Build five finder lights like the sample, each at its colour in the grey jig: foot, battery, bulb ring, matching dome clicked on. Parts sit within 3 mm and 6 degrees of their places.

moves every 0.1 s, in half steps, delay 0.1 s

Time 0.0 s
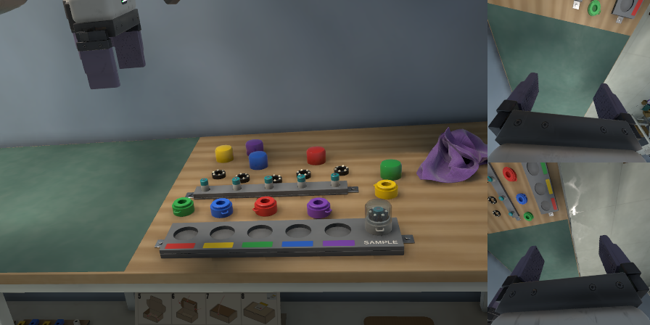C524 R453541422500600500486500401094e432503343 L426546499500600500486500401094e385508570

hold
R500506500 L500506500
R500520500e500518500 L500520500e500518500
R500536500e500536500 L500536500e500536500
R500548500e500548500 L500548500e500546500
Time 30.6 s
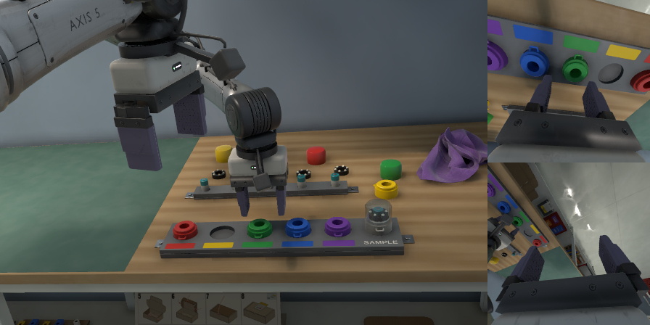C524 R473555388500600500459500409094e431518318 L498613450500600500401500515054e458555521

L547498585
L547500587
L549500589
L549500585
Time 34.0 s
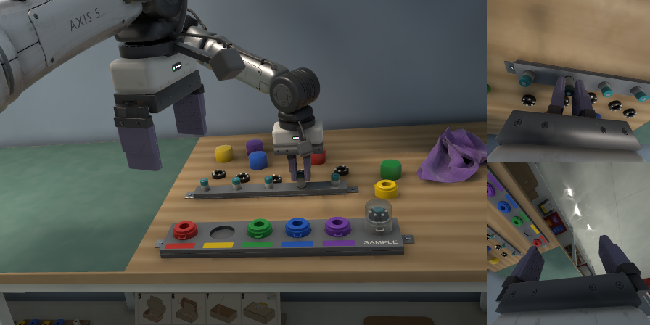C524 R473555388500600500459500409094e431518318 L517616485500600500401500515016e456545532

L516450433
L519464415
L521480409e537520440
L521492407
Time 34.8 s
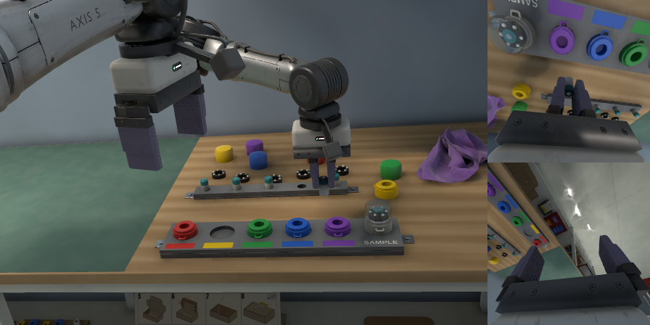C524 R473555388500600500459500409094e431518318 L525606451500600500401500515016e468550511

L513506439
L508514464
L503518484
L500514496
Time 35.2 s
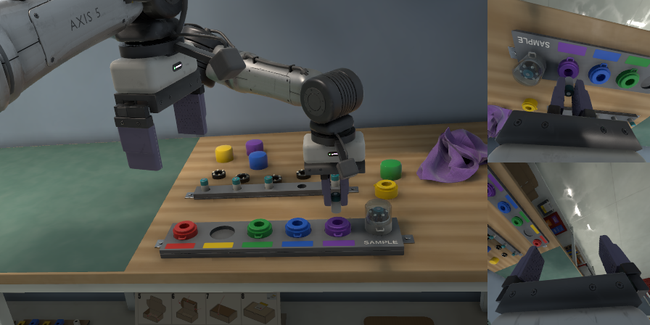C524 R473555388500600500459500409094e431518318 L528608439500600500401500515016e472553499

L500508500
hold
hold
hold
L502508500
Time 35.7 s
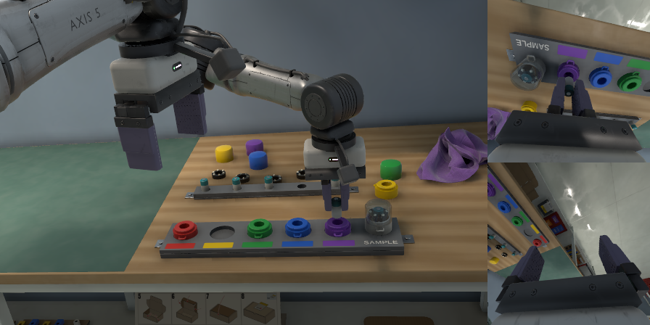C524 R473555388500600500459500409094e431518318 L528609439500600500401500515016e472554498

L502516500
L500524500
L500528500
L500526500
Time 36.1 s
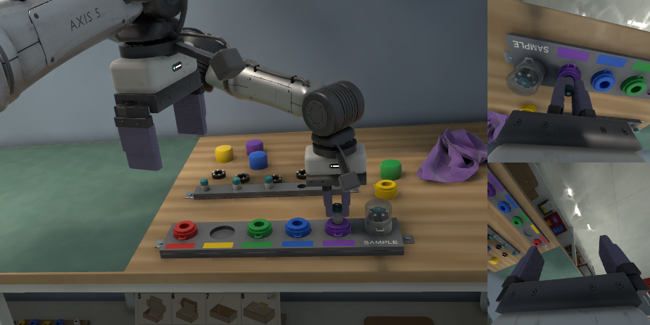C524 R473555388500600500459500409094e431518318 L528614439500600500401500515016e471555497

L500520498
L500510500
L500504500
hold
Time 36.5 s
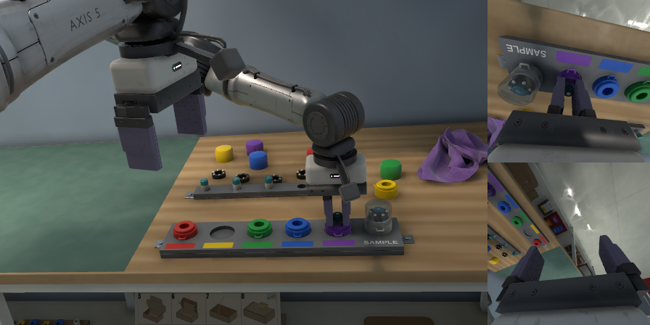C524 R473555388500600500459500409094e431518318 L528616439500600500401500515016e471556496

hold
L500500500500500500511
hold
hold
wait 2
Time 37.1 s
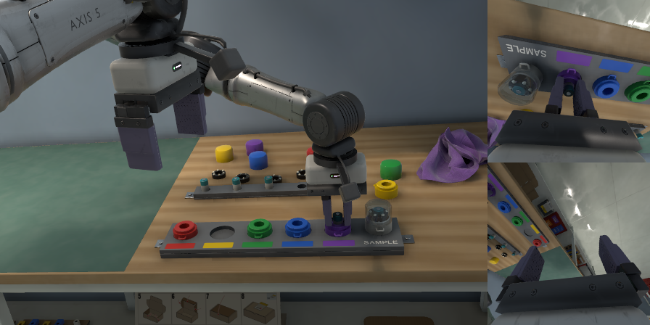C524 R473555388500600500459500409094e431518318 L528616439500600500401500515024e471556496

hold
L500494508
L501482520
L508474544
L512474575
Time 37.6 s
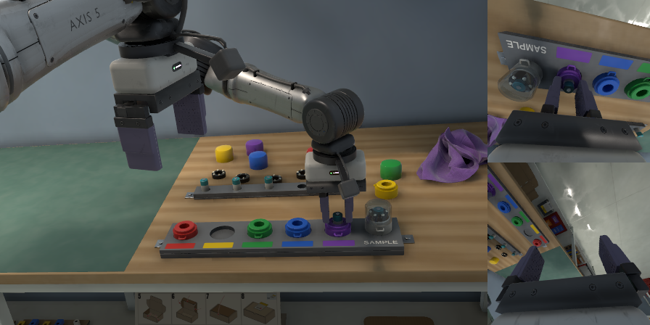C524 R473555388500600500459500409094e431518318 L528615441500600500401500515027e471555498

L515482599
L516492609
L516500611
L516500611
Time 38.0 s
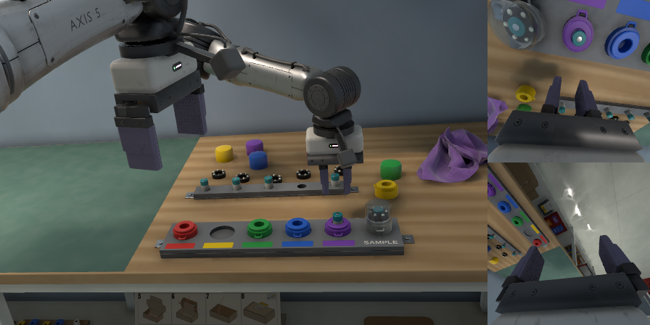C524 R473555388500600500459500409094e431518318 L531611459500600500401500515027e469551510

L515502599
L512508579
L507514548
L503518520
